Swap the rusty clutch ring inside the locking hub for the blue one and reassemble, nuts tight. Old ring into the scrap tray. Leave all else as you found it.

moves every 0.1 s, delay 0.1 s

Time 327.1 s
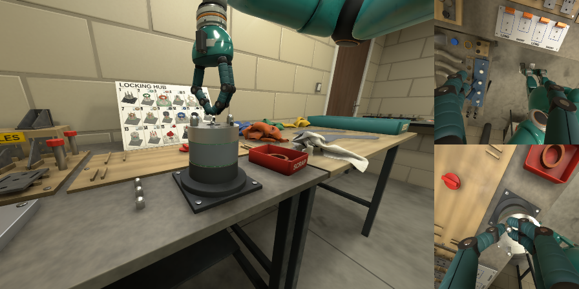C514 R497501335500600500588500452001t500490645i512509647m488509647e570458335 L383439208500600500577500564126t500575645i512426647m488426647e413415148 E460515

R500505500
R500505500
R500506500
R500505500
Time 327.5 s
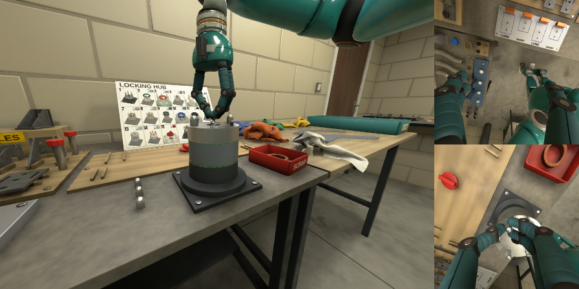C514 R497504335500600500588500452001t500490645i512509647m488509647e570458335 L383439208500600500577500564126t500575645i512426647m488426647e413415148 E460515

hold
R500500500
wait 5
R500500501500523500500
R501500502500547500500t500509496i500493497m500493497
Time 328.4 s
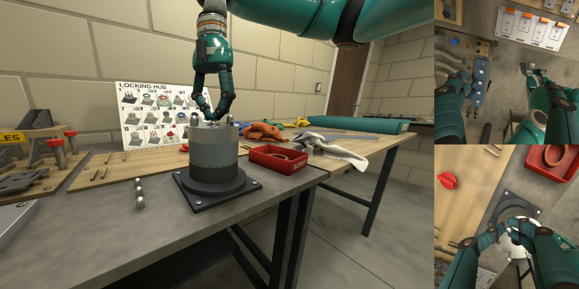C514 R497504335500600500585500448001t500490645i512509646m488509647e570459335 L383439208500600500577500564126t500575645i512426647m488426647e413415148 E460515

R501501502500556501500i500492497m500492497
R501501501500557501500
R501500501500558500500t500509496e501495499
R501500500500557500500
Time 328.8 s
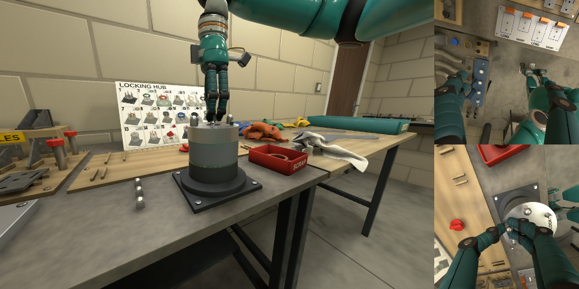C514 R498504336500600500518500402001t500491645i512508646m488508646e571458335 L383439208500600500577500564126t500575645i512426647m488426647e413415148 E460515

R501500500500557500500
R501500500500557500500
R501500499500557500500e502496499
R500501499500557501500
